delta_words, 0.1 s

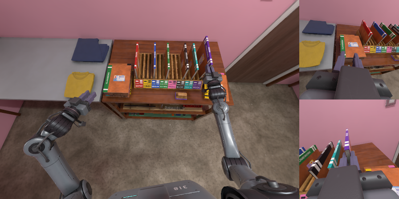R 384 581 454, 3 8 100, 100 0 -3, 12. L -317 533 238, 22 44 87, 97 0 -24, 28. Base. Camera 788, 0 93 36, 100 0 0

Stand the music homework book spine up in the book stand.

R left 1 down 9 near 16 tipaway 0 close 12 L away 1 B500500500
